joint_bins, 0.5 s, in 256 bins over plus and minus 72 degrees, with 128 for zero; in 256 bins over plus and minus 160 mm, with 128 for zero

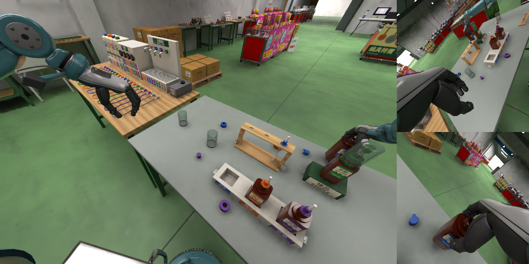R joints 68 54 -51 61 55 -59 23, 632 -519 909, 0 0 -100, 94 -33 0, 50, tips 15 14 124, 24 79 125, 6 79 125. L joints 108 78 -80 111 112 -73 -21, 440 310 1093, -1 0 -100, -57 82 0, 26, tips 15 -26 125, 23 -67 125, 6 -67 125. Torso joints 281. Base. Head 12 45. Camera 158 17 1339, 70 15 -70, 21 -98 0

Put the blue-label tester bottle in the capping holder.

131 129 129 130 128 124 128 94 128 128 128 128 128 128 128 128 128 128 128 128 128 128 128 128 68 128 128 128 128 128 128 128 128 128 128 128 128 128 128 128
